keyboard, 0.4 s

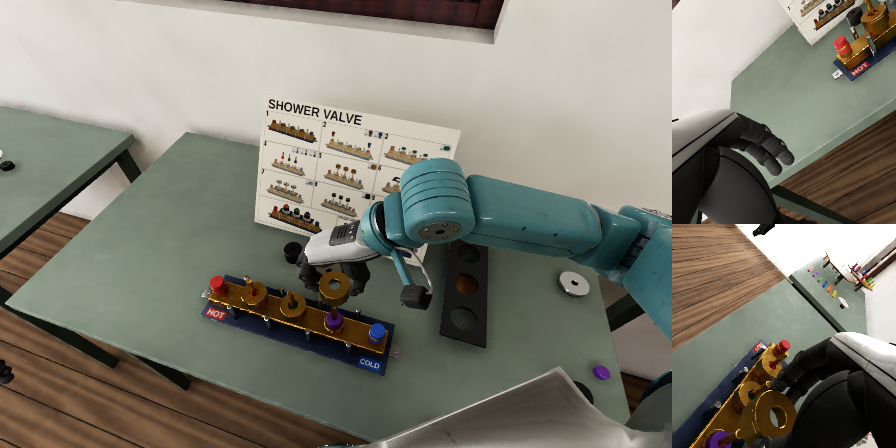R -4 431 241, 0 100 0, -96 0 28, 41, tips 15 17 124, 25 72 125, 6 73 126. L -466 467 86, 0 100 0, -13 0 -99, 56, tips 15 -11 124, 24 -82 126, 6 -83 125. Base. Head -19 50. Camera 621, 0 77 64, 100 0 0

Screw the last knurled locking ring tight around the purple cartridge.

R> a3 f63 w1 x15 L> x1
